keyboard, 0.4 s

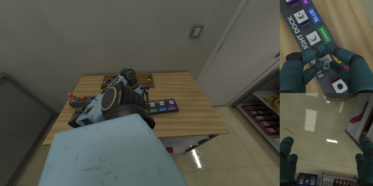R 396 344 -157, 0 100 0, -27 0 96, 112, tips 19 -66 131, 19 66 131, -19 66 131, -19 -66 131. L 33 503 386, 45 88 -17, -36 0 -93, 0, tips 19 6 130, 19 -7 130, -19 -12 131, -19 14 131. Base. Head 74 47. Camera 618, 0 73 68, 100 0 0

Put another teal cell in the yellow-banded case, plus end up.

L> f7
